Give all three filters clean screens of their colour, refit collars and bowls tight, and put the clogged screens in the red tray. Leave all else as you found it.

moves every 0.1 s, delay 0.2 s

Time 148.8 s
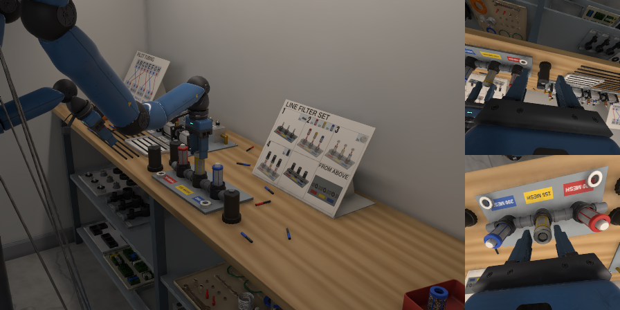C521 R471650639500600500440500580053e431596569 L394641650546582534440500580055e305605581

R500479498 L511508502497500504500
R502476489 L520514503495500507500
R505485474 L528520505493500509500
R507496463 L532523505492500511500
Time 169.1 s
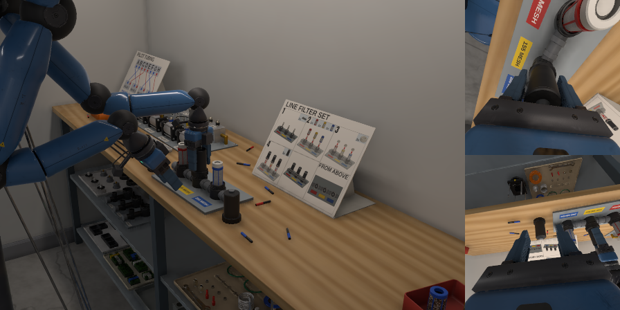C521 R460641562546582534440500580053e368605496 L471659639500600500550500587061e393596620

L500500500499442500500
L500500500500442500500
L500499499500441500500
L500500499500441500500
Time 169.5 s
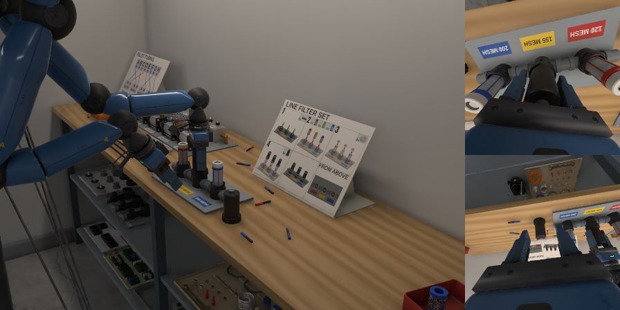C521 R460641562546582534440500580053e368605496 L471659639500600500453500588061e393596620

L500500500500441500500
L500499500500442500500
L500499500500442500500
L500500500500441500500
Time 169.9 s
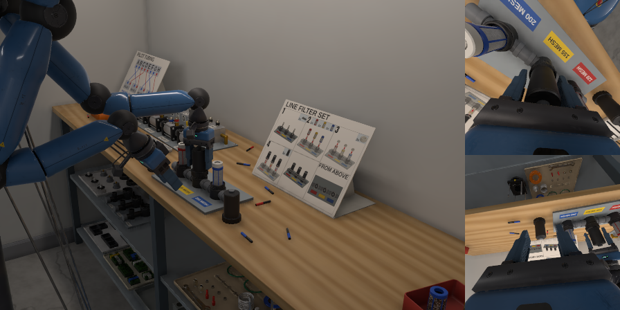C521 R460641562546582534440500580053e368605496 L471659639500600500402500517061e394596620

L500500500500441500500
L500500500500442500500
L500500500500442500500
L499500500500441499500
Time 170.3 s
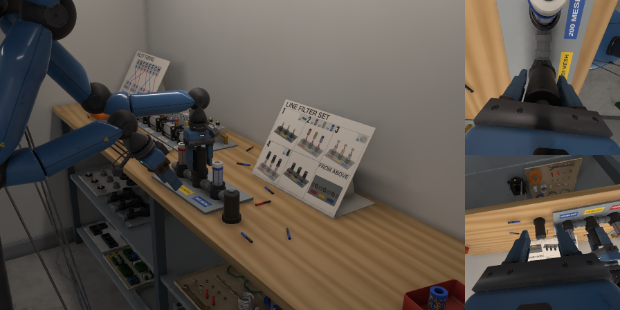C521 R460641562546582534440500580053e368605496 L471659639500600500418500443061e394596620

L499500500500445499476
L500500500500466500500
hold
hold
